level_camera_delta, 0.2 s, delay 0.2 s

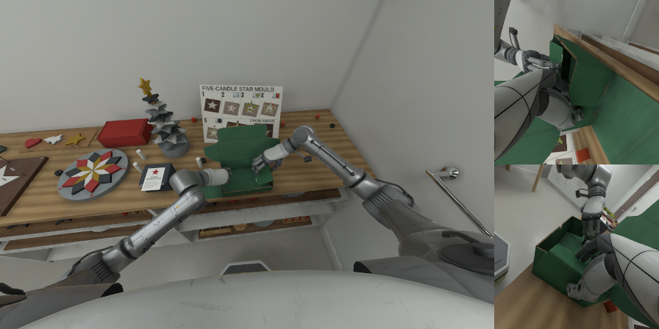R 93 633 434, -15 99 -1, -97 -15 -20, 60, tips 15 28 133, 24 103 134, 7 105 133, -11 98 131. L -115 644 417, -6 72 69, -100 -3 -6, 0, tips 18 -45 132, 24 -59 135, 6 -58 134, -11 -55 131. Base. Head -4 53. Camera 692, 0 80 60, 100 0 0

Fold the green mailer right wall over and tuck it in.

R506521498502500483484t499501499i500488501m500492502r500497501 L501500500t494474487i497521490m500505497r500504498 B500500500 E501500
